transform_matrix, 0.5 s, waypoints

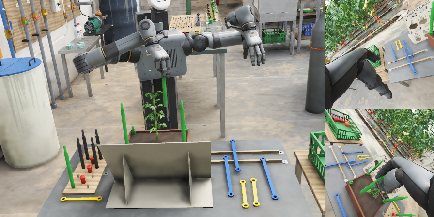R 515 -71 402, 6 1 -100, 98 21 6, 5, tips 17 36 123, 24 57 124, 6 58 125, -14 43 56. L 494 352 405, 0 0 -100, -100 0 0, 96, tips 17 13 122, 29 -106 123, 6 -107 125, -18 -107 121. Base. Camera 2014 -356 910, -90 16 -40, 21 97 -8
right matrix: -0.213 0.975 0.063 0.515 0.977 0.213 0.006 -0.071 -0.008 0.063 -0.998 0.402; gripper: 0.005; thumb: 0.017 0.036 0.123; index: 0.024 0.057 0.124; middle: 0.006 0.058 0.125; ring: -0.014 0.043 0.056
left matrix: 0.001 -1.000 0.000 0.494 -1.000 -0.001 0.002 0.352 -0.002 0.000 -1.000 0.405; gripper: 0.096; thumb: 0.017 0.013 0.122; index: 0.029 -0.106 0.123; middle: 0.006 -0.107 0.125; ring: -0.018 -0.107 0.121
base: 0.000 0.000 0.000

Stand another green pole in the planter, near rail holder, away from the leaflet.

right matrix: -0.251 0.965 0.076 0.557 0.968 0.250 0.017 0.002 -0.003 0.078 -0.997 0.378; gripper: 0.000; thumb: 0.021 0.065 0.109; index: 0.023 0.042 0.118; middle: 0.006 0.042 0.116; ring: -0.013 0.042 0.057
left matrix: 0.000 -1.000 0.000 0.494 -1.000 0.000 0.001 0.351 -0.001 0.000 -1.000 0.405
base: 0.000 0.000 -0.001
